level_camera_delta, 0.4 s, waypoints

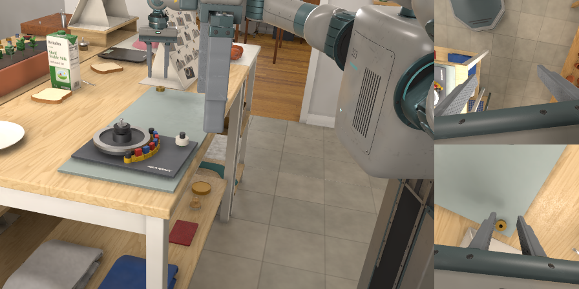R -177 478 1468, 0 100 -1, -99 0 -11, 44. L 5 212 546, 0 100 0, 9 0 -100, 128. Base. Camera 565, 3 45 89, 100 -7 0

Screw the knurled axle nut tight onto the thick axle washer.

R504527545501498500500 L500500499500500500500 B500500500
